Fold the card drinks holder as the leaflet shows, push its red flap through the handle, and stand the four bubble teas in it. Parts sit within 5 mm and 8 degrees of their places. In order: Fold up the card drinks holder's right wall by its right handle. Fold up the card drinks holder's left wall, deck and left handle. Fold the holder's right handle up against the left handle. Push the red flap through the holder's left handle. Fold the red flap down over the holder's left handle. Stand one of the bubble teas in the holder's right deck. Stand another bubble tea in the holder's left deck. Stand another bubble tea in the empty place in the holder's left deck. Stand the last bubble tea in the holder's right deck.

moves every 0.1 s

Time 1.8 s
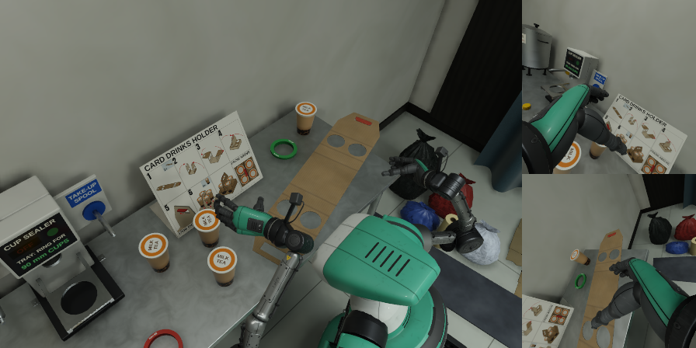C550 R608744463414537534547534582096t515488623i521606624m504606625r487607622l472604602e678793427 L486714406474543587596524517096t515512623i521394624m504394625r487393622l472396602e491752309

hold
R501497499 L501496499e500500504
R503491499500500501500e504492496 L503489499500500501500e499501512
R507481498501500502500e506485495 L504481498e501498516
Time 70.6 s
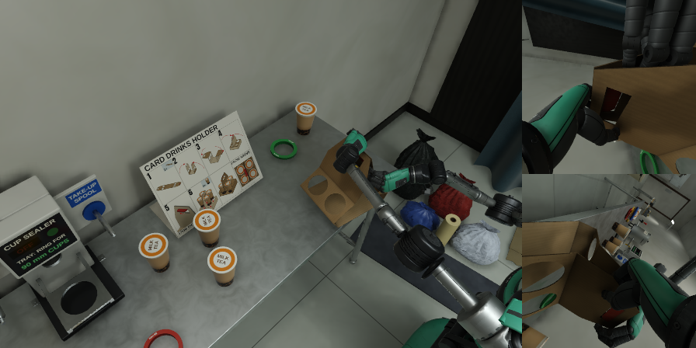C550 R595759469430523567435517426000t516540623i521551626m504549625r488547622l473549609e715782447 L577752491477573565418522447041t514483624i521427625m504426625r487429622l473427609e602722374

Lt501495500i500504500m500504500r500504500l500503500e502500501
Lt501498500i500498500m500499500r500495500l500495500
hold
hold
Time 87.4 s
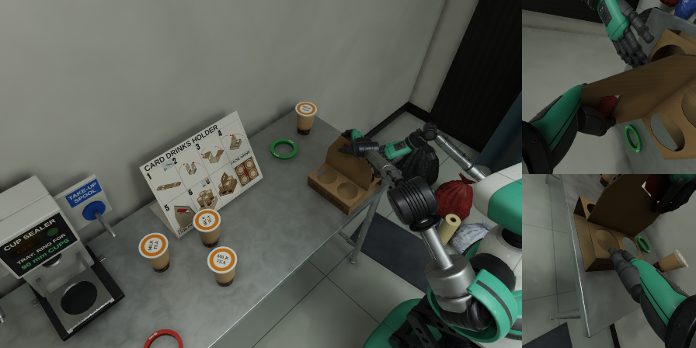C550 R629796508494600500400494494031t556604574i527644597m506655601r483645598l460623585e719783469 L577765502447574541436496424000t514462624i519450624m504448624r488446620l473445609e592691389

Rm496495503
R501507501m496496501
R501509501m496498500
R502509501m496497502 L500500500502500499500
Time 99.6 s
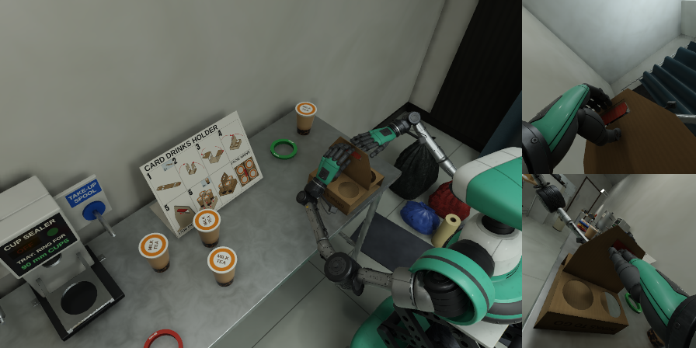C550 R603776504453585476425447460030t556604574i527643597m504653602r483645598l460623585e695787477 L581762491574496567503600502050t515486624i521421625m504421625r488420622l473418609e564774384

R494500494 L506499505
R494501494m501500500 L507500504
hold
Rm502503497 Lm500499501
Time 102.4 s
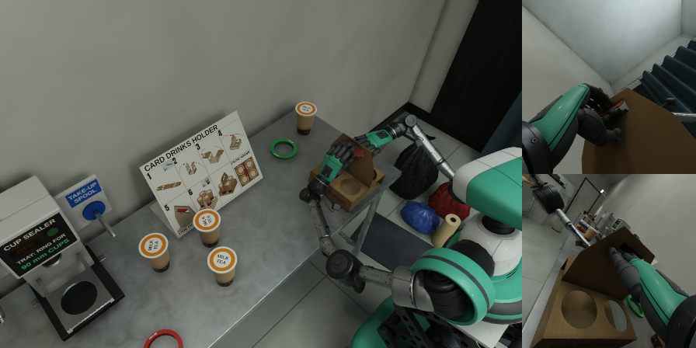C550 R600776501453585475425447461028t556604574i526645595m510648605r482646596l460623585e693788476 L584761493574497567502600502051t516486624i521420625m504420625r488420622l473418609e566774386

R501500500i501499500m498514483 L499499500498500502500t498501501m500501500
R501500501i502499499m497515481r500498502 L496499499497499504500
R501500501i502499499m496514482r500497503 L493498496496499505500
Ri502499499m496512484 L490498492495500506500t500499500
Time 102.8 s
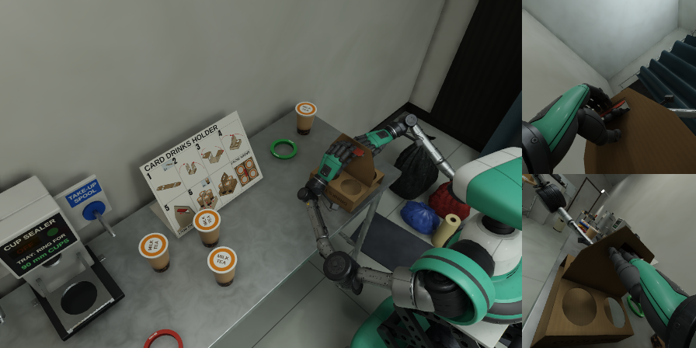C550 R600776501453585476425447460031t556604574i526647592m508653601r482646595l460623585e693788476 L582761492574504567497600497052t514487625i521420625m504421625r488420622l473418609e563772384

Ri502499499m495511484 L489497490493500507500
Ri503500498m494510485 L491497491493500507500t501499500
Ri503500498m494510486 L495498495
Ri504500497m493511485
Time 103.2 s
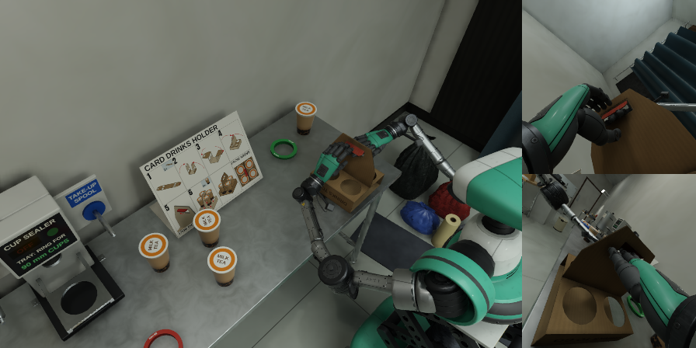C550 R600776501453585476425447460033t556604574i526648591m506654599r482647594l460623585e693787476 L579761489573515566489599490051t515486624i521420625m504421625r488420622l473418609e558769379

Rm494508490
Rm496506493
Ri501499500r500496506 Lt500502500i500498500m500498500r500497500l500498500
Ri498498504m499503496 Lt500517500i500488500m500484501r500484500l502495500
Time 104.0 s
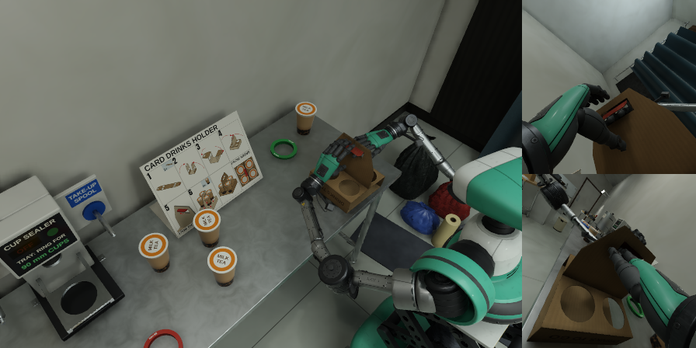C550 R600776501453585476425447460031t556604574i528645595m502654601r482646596l460623585e693788476 L579761489573515566489599490096t515509624i521401624m504396625r487396621l472400604e558769379

Ri499498503m502503496r501494507 Li500494499m500487498r499491498l498491496
Rr500494507 Li500495499m500491499r500493499l498493496
Rm502504495r500494507 Li500495499m500495500r500494499l499495497
Rm502504495r500494506 Li500496500r500495499
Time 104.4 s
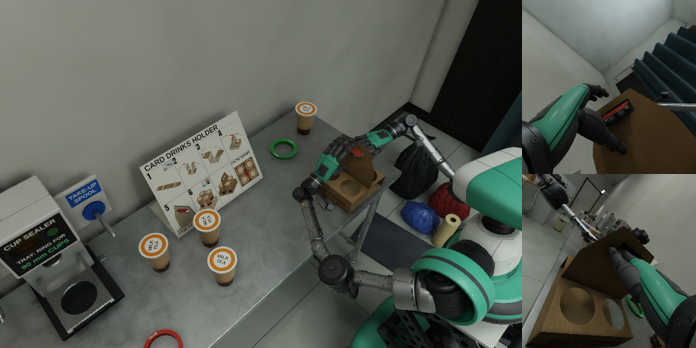C550 R600776501453585476425447460030t556604574i527644596m504652603r483646597l460623585e693788476 L579761489573515566489599490096t515513623i522395623m504384624r487387619l470392600e558769379

Rr500493507 Li500497500
Ri500499501r500494506 Li500496499
Rm501506493r500493506 Li500493497
Ri499499502r499494506
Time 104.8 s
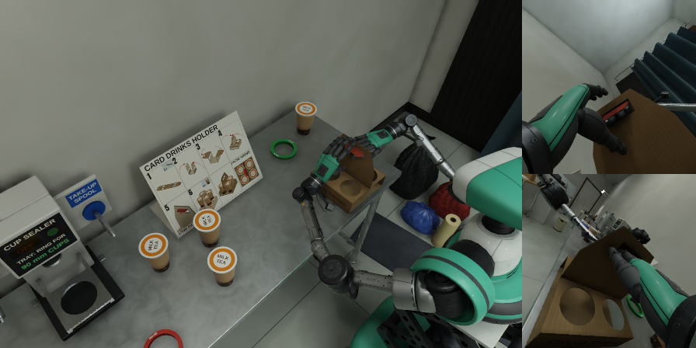C550 R600776501453585476425447460030t556604574i527644597m504653603r483644598l460623585e693788476 L579761489573515566489599490096t515513623i522388622m504384624r487385618l470391599e558769379

L500496498497499503500
Rm502506492r499495505 L500491497493497507500
Ri499497503 L501488497490496510500
Ri499496504 L502490499488495510500
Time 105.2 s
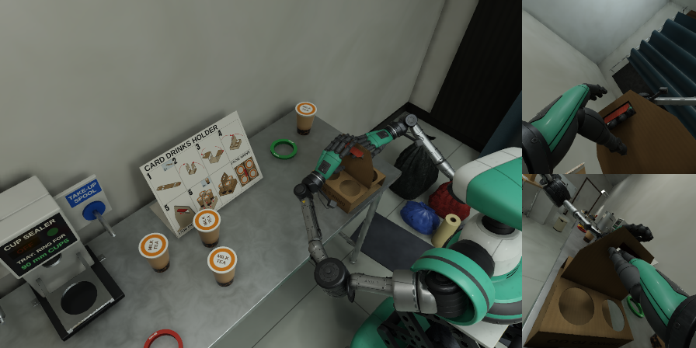C550 R600776501453585476425447460030t556604574i527644597m504652603r483643599l460623585e693788476 L579758489568529567480596479096t515513623i522386620m504384624r487385618l470391599e554764374

Rr499495505 L505493502487495511500
Ri500499500 L507495504488495511500
Rm502507491r499495505 L509497506488495511500
Rr499496505 L511499509488494511500
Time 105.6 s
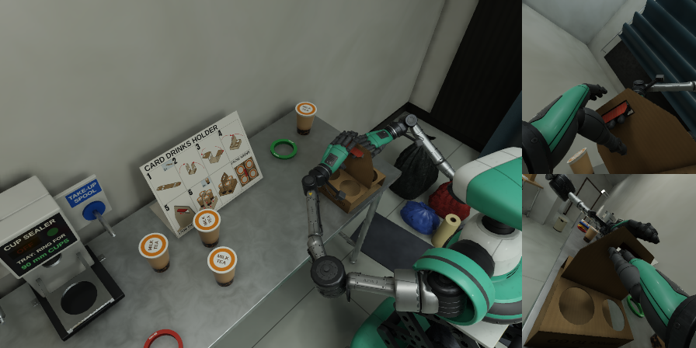C550 R600776501453585476425447460029t556604574i527642597m504653602r483644599l460623585e693788476 L582758491557551565468586461096t515513623i522386620m504384624r487385618l470391599e549755370

Rm503507490r499496505 L512501510488494511500
Ri500501500r498496504 L513502510488495511500
Rm503505492 L515505513490496509500
Rm503506491r498496504 L519510517492497507500
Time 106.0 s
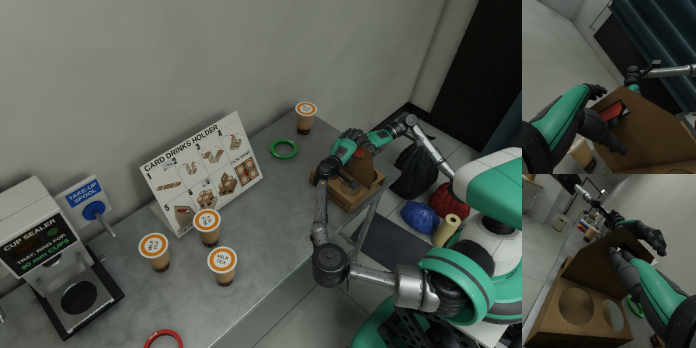C550 R600776501453585476425447460030t556604574i527644596m504654602r482643599l460623585e693788476 L587760496544568559460574446096t515513623i522386620m504384624r487385618l470391599e547743373

Rm503505492 L518512517495497505500
Rm503506491 L513510512
Rm502505492r499497503 L508506506
Rm502506491
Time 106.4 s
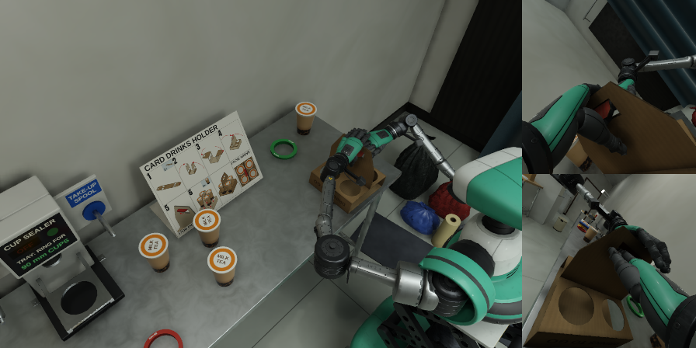C550 R600776501453585476425447460030t556604574i526644597m505654602r482644598l460623585e693788476 L592764500541571558458571443096t515513623i522386620m504384624r487385618l470391599e549741378

Rm502505492r499498503
Rm502505490
Rm502504492r499498503
R498499497499500502500m502506489r499498502
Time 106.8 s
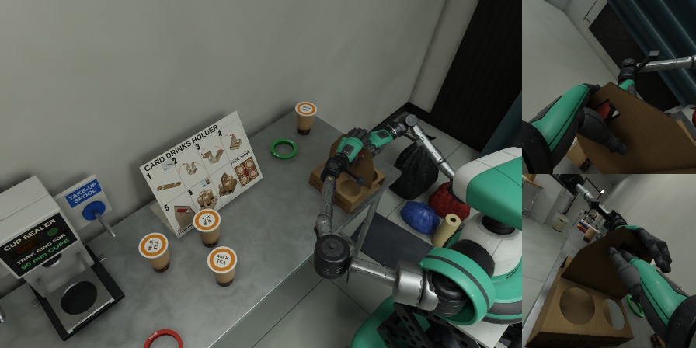C550 R600776501453585476425447460029t556604574i526644596m505651603r482646596l460623585e693788476 L592764500541571558458571443096t515513623i522386620m504384624r487385618l470391599e549741378

R495497492497501504500i501499501m502508488r499496504
R494494490496501504500m501510485
R494491491i502499500 Lt500498501
R494488493m501513484r499496504
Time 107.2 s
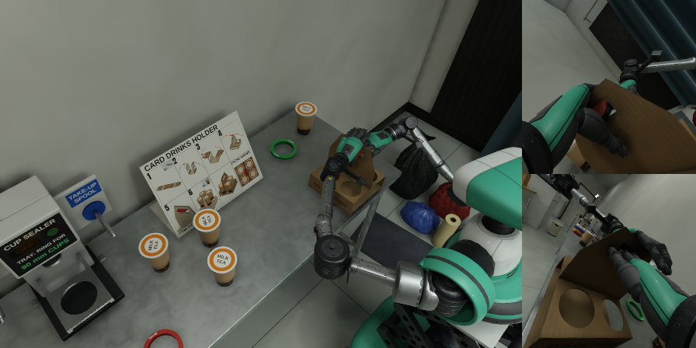C550 R598774499449582473427442464027t556604574i525642598m505648604r482645598l460623585e693789474 L592763500541571558458571443096t515516622i522386620m504384624r487385618l470391599e549740378

R495486495m502512487r499497503
R496485496i504500500m501515482 Li500501501
R497484496t499501500m501515483 Li501505503l499500500
R498483496501499502500i505501499m501515484r500499499 Lt501494502i501507503
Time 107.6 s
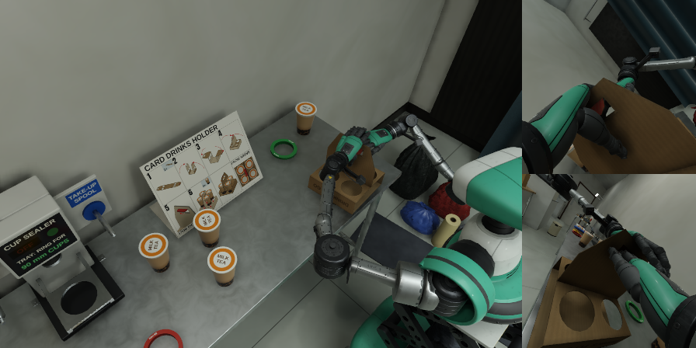C550 R597771498450582473426443464024t556604575i525639600m505647608r481642601l460623585e691788475 L591762500540571558458571443096t514517621i522386621m504384624r487385618l469390599e549739377

R499482497i505502498m501515483r500500499 Li501505502
R499484497i505503497m501515481r501501497
R498486497t501500499i506504496m501514483r501503495
Ri506505494m501515482r501504493
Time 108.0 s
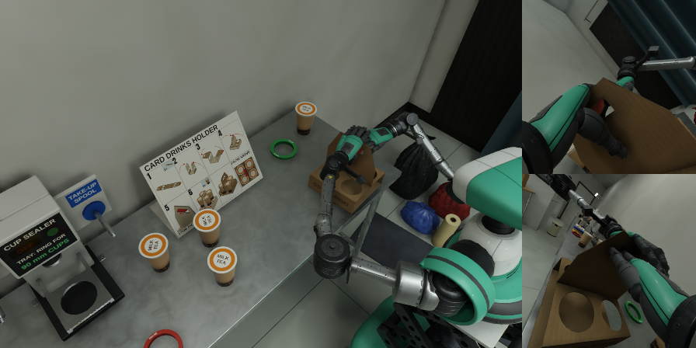C550 R597770498450582473425443465024t556604575i525638602m505647609r482641602l460623585e691788476 L591761500540571558458571443096t514517621i522384620m504384624r487385618l469390599e549739377

Rt500500499i506506494m501516480r500505492
Ri506506493m501518475r500504495
R499486498i506507492r500500501
R499484498t499501500i506507492m501517477r500500501
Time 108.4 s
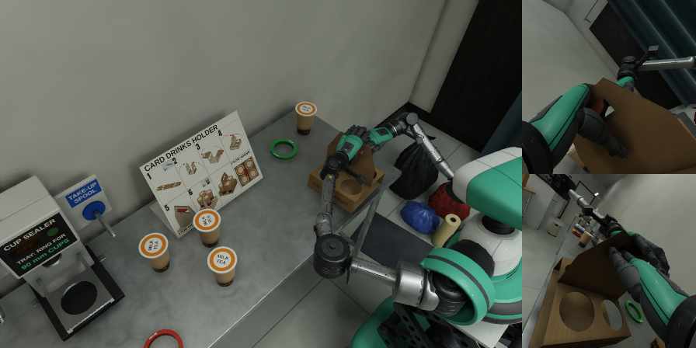C550 R597769498451583473425444465026t556604574i526640600m505648607r482645597l460623585e691787476 L591760500540571558458571443096t514517621i522384620m504384624r487385618l469390598e549739377

R498482497m500517476
R498481497i506507492m500517476
R498480497i506508490m500518475 Lt502494502i500502501l502502502
R498479497t501500500i506507491m500518474 Li500506503l503504503
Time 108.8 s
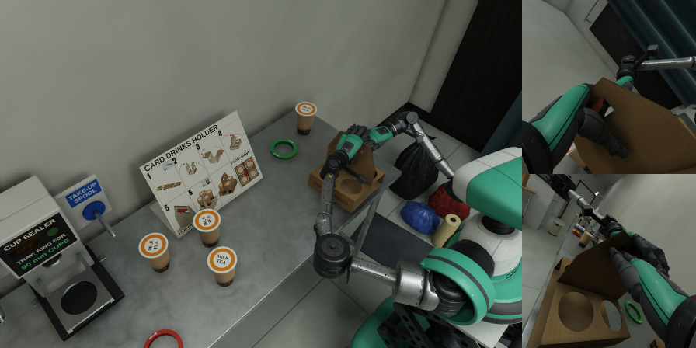C550 R597768498452583473425445464028t556604574i528643598m505651605r482645598l460623585e690787477 L591760499540571558458571443096t515517621i521382619m504384624r487385618l470389598e548738377

R499479497i506508488m500518474 Lt502494502i501507503l503506504
R499481498t501500499m499517473 L505517502499501499500i503507504l502506504
Ri504506492m499516472l500500501 L505517502i504508504
Rt499501499m500515475 Li505507504l499504502
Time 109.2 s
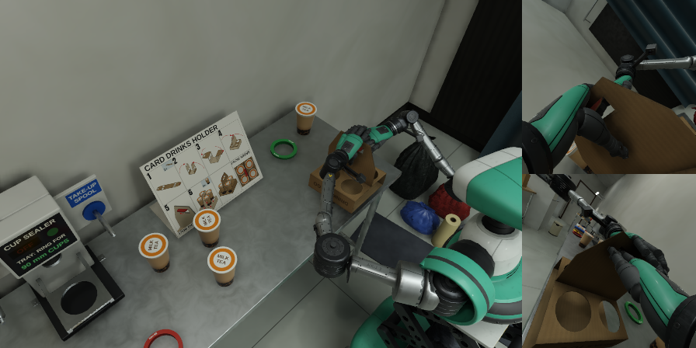C550 R597767498452583472424445464030t557603574i528645596m504653603r482645598l460623585e690786477 L591759500540571558458570443096t517518621i522381618m504383623r487385618l472393601e549738377

Rt498501500i503506491
R499482498501500506500t497501500l500498502
R498482498500500507500i503505492m500514476l500497503
R497481498500499508500t498501500i502505493m500514477l500498502
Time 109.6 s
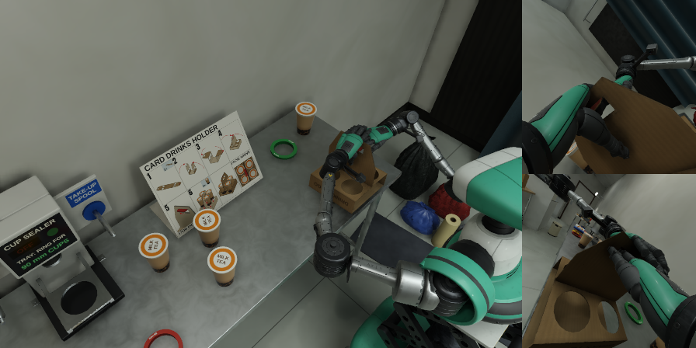C550 R597767497451583472425444465030t557603574i528644597m504653603r482645598l460620588e690786477 L591759500540571558458570443096t518518621i523381618m504383623r487385618l471395602e549738377

R497481498500499509500t496501500m500514478l500502497
R497480497500500509500m500513479
R497480497499500509500l500502497
Ri503505492r500502498
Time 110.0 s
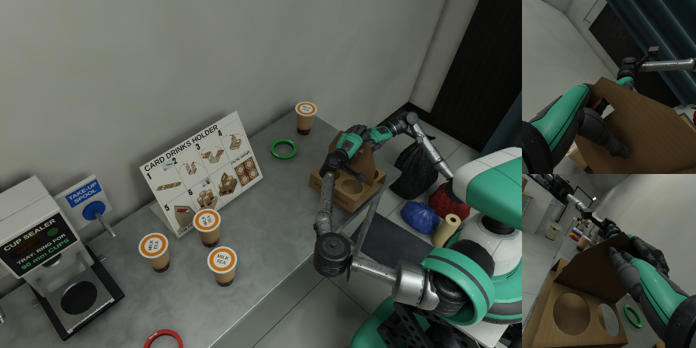C550 R596767497448580470428440466028t557603574i527643598m504649607r482644599l460623585e689787476 L591759500540571558457570443096t518518621i524382619m504383624r487385618l471396602e549737377

Rt498501500m500517474r500502497
Ri503506491
Rm501518473
Rt496501501i503507490 Ll499495497
R499480498500500506500i503506492m501518473r501503497
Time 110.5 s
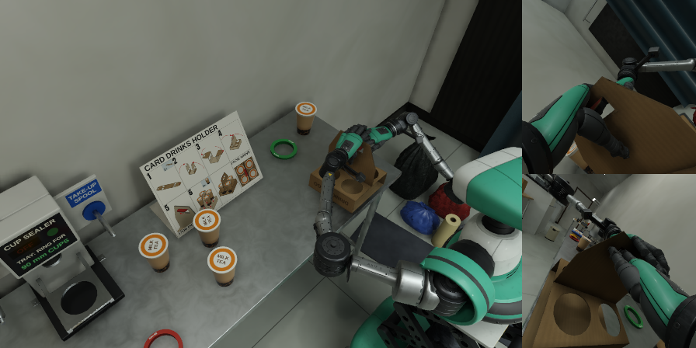C550 R596767497448580470428440466028t557604574i527643597m504650606r482644598l460623585e689788476 L590759500540571558457570443096t518518621i524383619m504383624r487385618l471394601e549737378

R499480497498499505500t495501501m501518472 Ll500495496
R499480496497498504500i503506492 Ll499495496
R499481496496498503500m502517472
R499481496496498503500t496502499i504507491 Ll497497497
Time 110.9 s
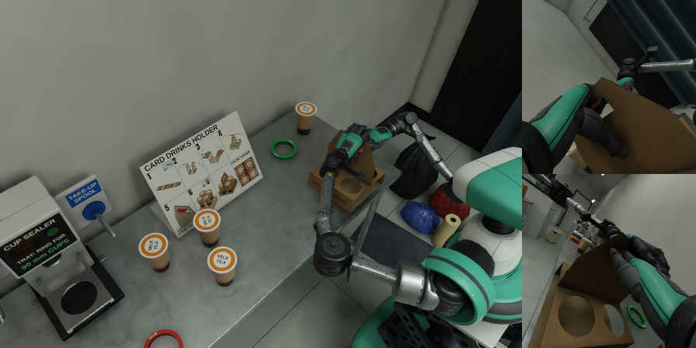C550 R596767496450579465427440468028t554604575i526642598m503651604r483646596l460623585e689787476 L590759500540571557458570442096t515517621i525384620m504383624r487385618l470386596e549737377

R499481496496498503500t496502499i504507490m503517473r500499501
R499481496497499504500i504506492m503517473
Rt498502498i505506491m504517473
R498481498500499506500
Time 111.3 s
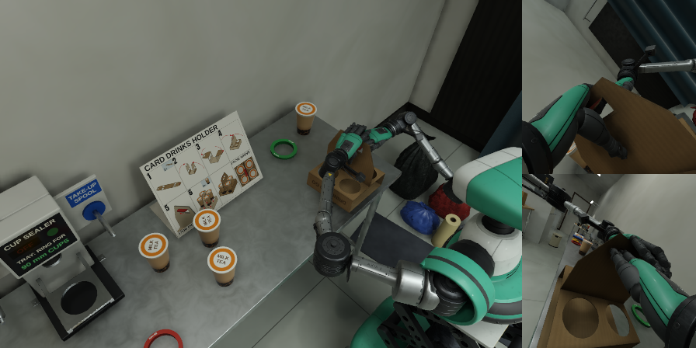C550 R597767495452579461425440471028t552605575i526642598m503654602r483645597l460623585e689787476 L590759500540572557458570442096t514517621i525385620m504383624r487385618l468386596e549737377

Rt500501498i505507491m505515473
Rt502500499
R497482497500499507500m505515473
R495484496498499511500t503499500i505508489m505515474
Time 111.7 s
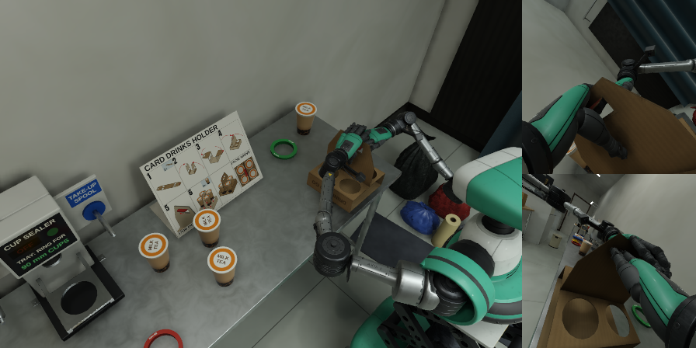C550 R596767495452578460426440471028t552605574i526642598m503654602r483645597l460623585e688787476 L590759500540572557458570442096t514518621i525385620m504383624r487385618l468386596e549737377

R493486495497499513500m505514476
R493487495497499514500t503499500m505513477
R493487495497500514500t503499500i504509487
R493488495497500514500t504498500m505515477
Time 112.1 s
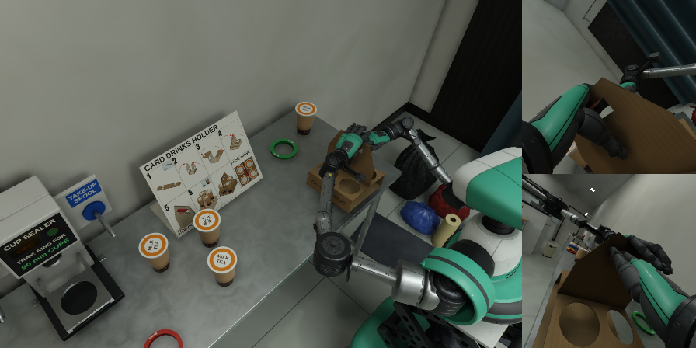C550 R594768494443569456433430475026t555605573i527642598m505649606r483645597l460623585e687791471 L590759499540572557457569442096t514518620i526387621m504383624r487385618l468386595e549737377

R493488495498500514500t503498501i504509487m504517474
R493488495498500513500
R494487496499500511500t499499502
R497485497t499499502i503509487m503518473
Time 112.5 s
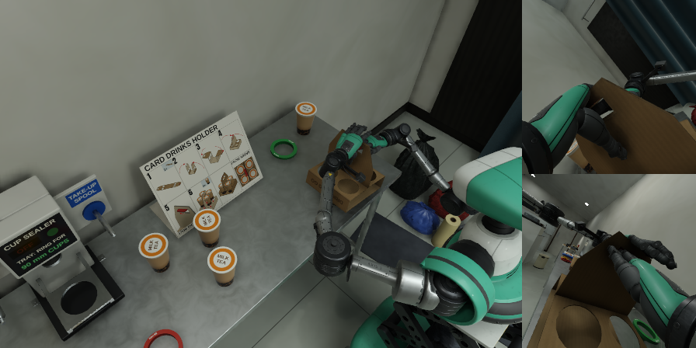C550 R592769493436560452442421480028t559603572i527643598m506649606r483645597l460623585e686794467 L590759499540572557456569442096t514518620i526387621m504383624r487385618l468386595e549737378

Rt499499503m502518472
Rt496500503m502518472
Rt498499504m502518472
R498483498502500506500t496500504l500500501
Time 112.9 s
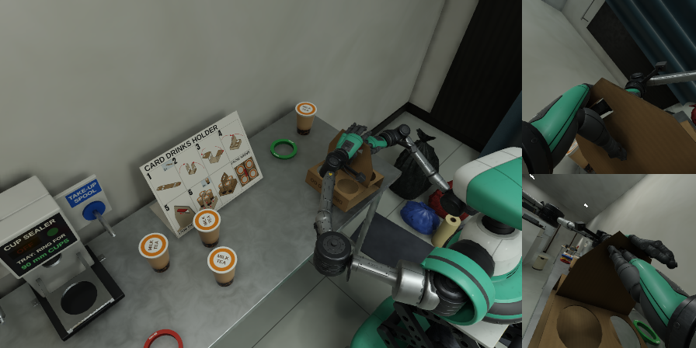C550 R592769492435559452442421480028t559604573i527643597m506651604r483645597l460623584e686794467 L591759499539572557456569442096t513519620i526387621m504383624r487385618l468385595e549736378

R496483497501500508500t495500504m501518472
R495484496500500510500i502509488m501516473l501499502
R495484496500500510500t495500504l501500501e495501498
R495484496500500509500t494500504m501516473l502500500e498499500
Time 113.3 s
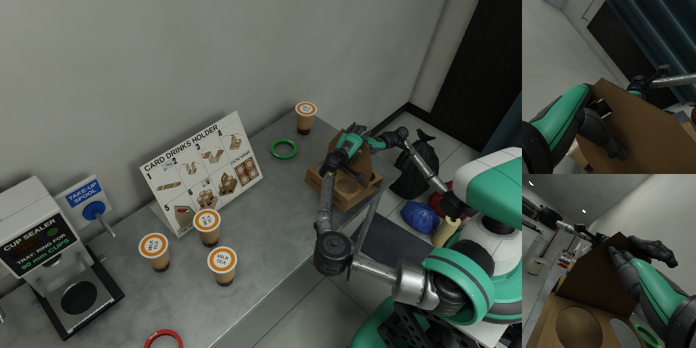C550 R590769492432554451447417482031t558603574i528645596m506654602r483645597l458624584e685795465 L590759499539573557456569442096t513520620i526387622m504383624r487385618l468385595e549736378

R495484496499500509500m500516472l503499501e499499501 Ll500502502
R496483497500500508500m500516473e498499501
R497484498t494500504m500516474l504499502e497499502
R498483498i501508488l504500500e497498503
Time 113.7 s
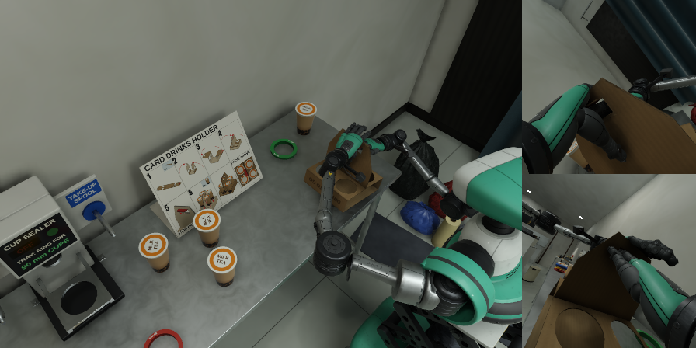C550 R589769491429549449452414485030t558603574i528644596m506652604r483645597l458623585e685796464 L590759499539573556456568442096t512520619i526387622m504383624r487385618l468385595e549736378

Rm499516474
Rt493500504i500508488
R502488501506501501500i500508489l504500499
R508495507512502496500t494500503m503515475
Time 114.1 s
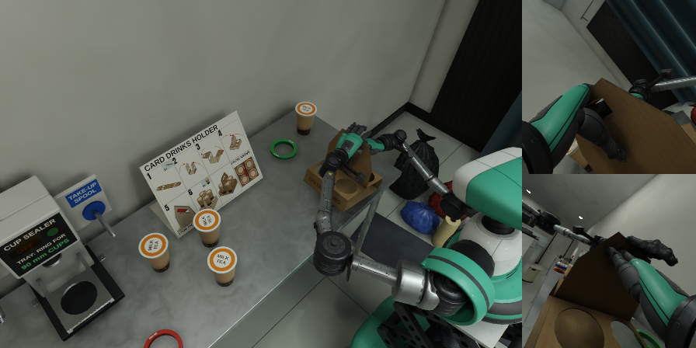C550 R589769492429550450451414484030t557603575i528644596m502652604r483645597l459623586e686796465 L590759499539573556456569442096t512520619i526387622m504383624r487385618l468385595e549736378

R513501511515502492500
R515504512515502490500i499506491m504514476l503500499
R514505512514503492500t495500503i499503494m504513478l501501498 Lt503493502
R512506510512503494500t496501501i499501498m504513477l500501497 Lt499495501l500502502
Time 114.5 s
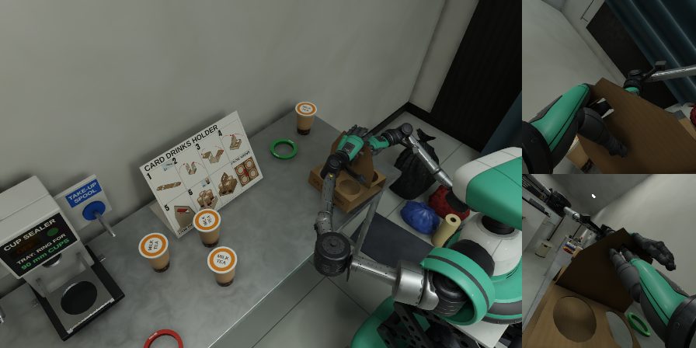C550 R595774496437568463438427471036t553603577i527651586m505658595r483645597l463622587e692793470 L592762500540572557456569443096t515514622i526387622m504383624r487385618l468386595e549738378

R510504508508502495500t497500501i499495507m502510482l499502495 Lt499497501
R510500507506501494500t499500500i500496507m501507488l498502496 Ll500502502
R510498507504500495500t503500499i500495508m499505491l497502497 Ll500502502
R509498507t505501497i500497504m498503494r499499501l498500501
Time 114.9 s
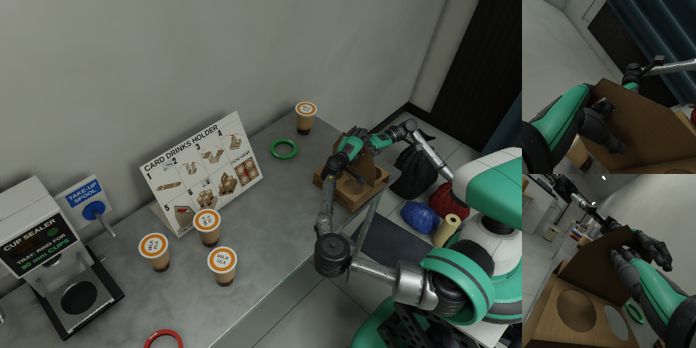C550 R599776499444578471431437465037t551603578i527648591m507662588r483646596l461624583e695790474 L592763500540572557457570443096t514511623i526387622m504383624r487385618l469388597e549740378

R510500508i500496505m498503494
R512500510t502500498i501496505m497503495 Ll500502501
R514500511t499501499i501496505m497504495l500500499 Ll500502502
R514500513t501500499i502496504m496503495
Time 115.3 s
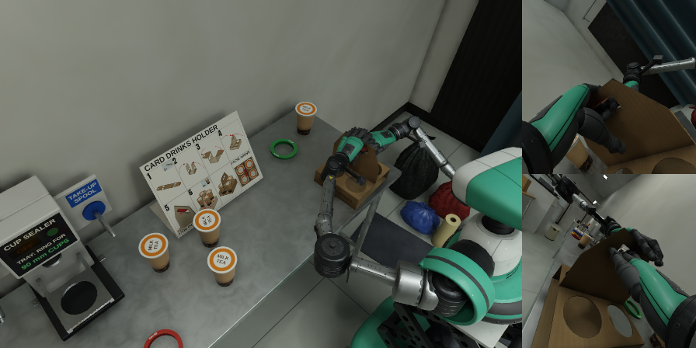C550 R603776503445578471431438464033t555604575i526645596m507660593r482645597l460623585e697789475 L592763500541571557458570443096t514511623i526387621m504383624r487385618l469390598e549740378

R516500514i501496504m496503495l500500499 L498499499l500501501
R517499515i501498501m496503495l500500501 L497494497l500501501
R518499516i501499500m497505494 L492489493
R519499517i501499499 L487486488
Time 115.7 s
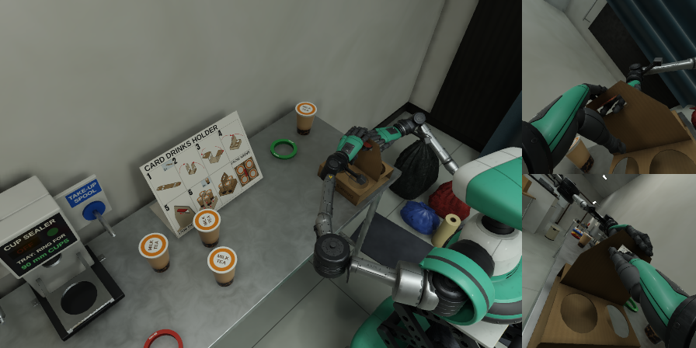C550 R610776509444578471431437464031t556604574i526642599m504658596r482645597l460624585e700788476 L591761499541571557458570443096t514510623i526386621m504383624r487385618l469391599e548739377

R514499512i501499499m498502497l500500499 L487488488
R507500505499500500500i501500497m498499502 L493494493i500502501
Ri501502496m499498502 L499498499
Ri501503495m500498502l500501499
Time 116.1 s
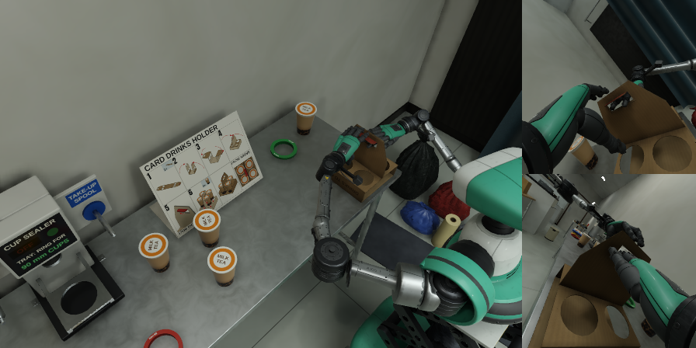C550 R614776512444577471431437465030t556604574i527641599m502658597r482645597l461622587e701787477 L588758496541571557458570443096t514510623i526388622m504383624r487385618l469391599e547737374

Ri500502498m500498502
Rm501500500l499502498
Ri499500501m501500500l499502498
Rm502498503 L498497500501499499500
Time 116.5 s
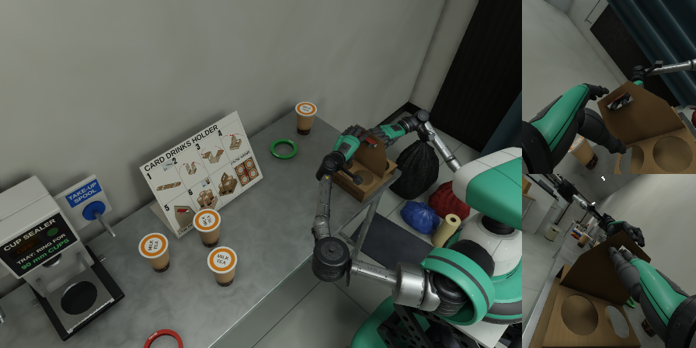C550 R614776512444577470431437465031t556604574i527643597m503656598r482645597l460623585e701787477 L588758496541571557458570443096t514510623i526388622m504383624r487385618l469391599e547737374

R500499500m501498502 L488486504504494497500
R500498500m501498503 L477474508508488495500
R500496500l500499501 L470468508509485493500
R500496499 L467468506508484493500
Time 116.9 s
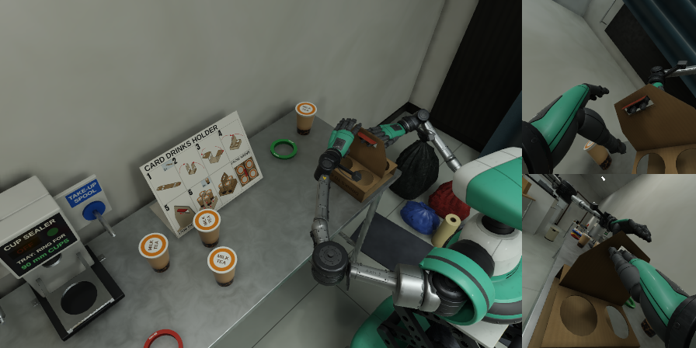C550 R614776512444577470431437465030t556604574i527644597m504654601r482645597l460624584e701787477 L579749499537563569471578444096t514511623i526389622m504383624r487385618l469391599e546739371

R498497498 L464469504507483493500
R495499496 L463470502507483493500
R491500493m500501499 L461472499506483492500
R488500489 L458475497505482492500
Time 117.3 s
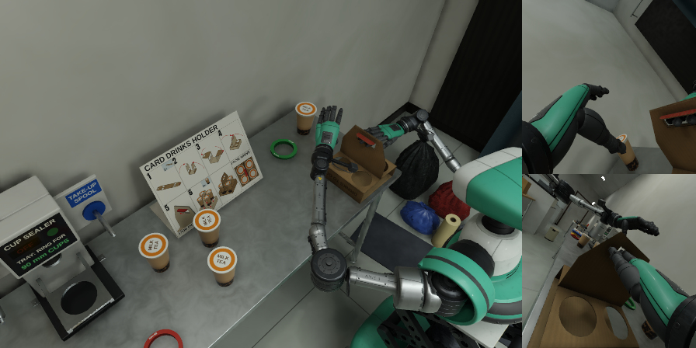C550 R612775511444577470431437465030t556604574i527644597m504654602r482645597l460623585e700787477 L563736501524553582493585447096t514510623i526389622m504383624r487385618l469391599e545740367

R484499485m500500499 L457478494503482493500
R480499482m500499500 L456481491502482493500
R477499480 L456482487500482492500
R475500478 L456486484499482492500
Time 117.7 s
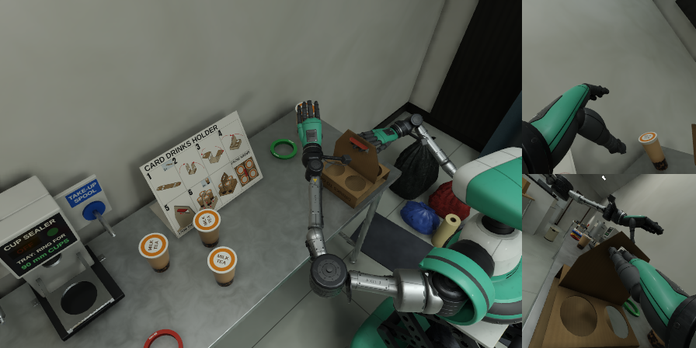C550 R603775504444578470431437465029t556604574i527644597m504653602r482645597l460623585e697789475 L544728498508549587516586451096t514511623i526389622m504383624r487385618l469391599e544736362

R473500476 L457489481497482492500
R471500475 L458493479496483491500
R470499474500500501500 L460495476494484491500
R470499473m500499501 L462499473492485491500
